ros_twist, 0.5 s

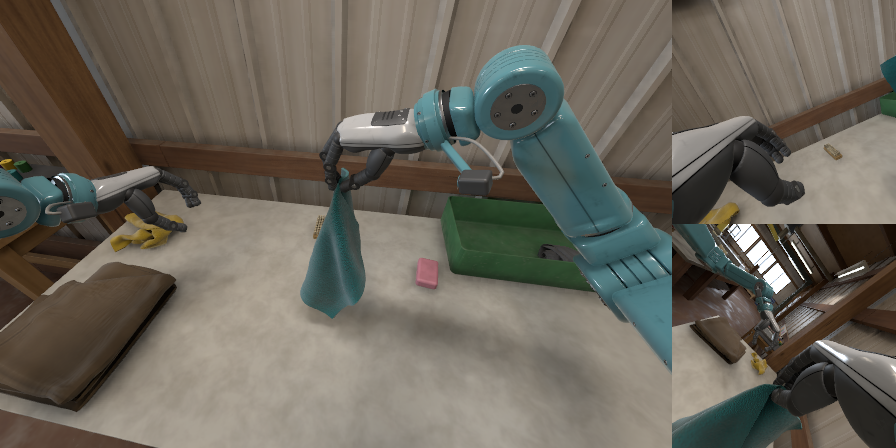R 474 -45 365, 27 30 -91, 32 87 38, 0, tips 15 43 123, 22 57 125, 5 57 124. L 537 234 277, 19 -44 -88, -94 17 -29, 39, tips 15 -20 124, 21 -74 125, 4 -74 125. Base. Head -5 42. Camera 148 -7 579, 74 -6 -67, -9 -100 0

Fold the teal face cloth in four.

right_twist: {linear: {x: -0.008, y: -0.011, z: -0.008}, angular: {x: -0.19, y: -0.06, z: 0.55}}
right_gripper: {position: 0.000}
right_thumb: {thumb_x: 0.000, thumb_y: 0.000, thumb_z: 0.000}
right_index: {index_x: 0.000, index_y: 0.000, index_z: 0.000}
right_middle: {middle_x: 0.000, middle_y: 0.000, middle_z: 0.000}
left_twist: {linear: {x: -0.024, y: -0.012, z: 0.006}, angular: {x: -0.28, y: 0.11, z: 0.05}}
left_gripper: {position: 0.039}
left_thumb: {thumb_x: 0.000, thumb_y: 0.000, thumb_z: 0.000}
left_index: {index_x: 0.000, index_y: 0.000, index_z: 0.000}
left_middle: {middle_x: 0.000, middle_y: 0.000, middle_z: 0.000}
cmd_vel: {linear: {x: 0.000, y: 0.000}, angular: {z: 0.000}}
head: {pan: 0.00, tilt: 0.00}
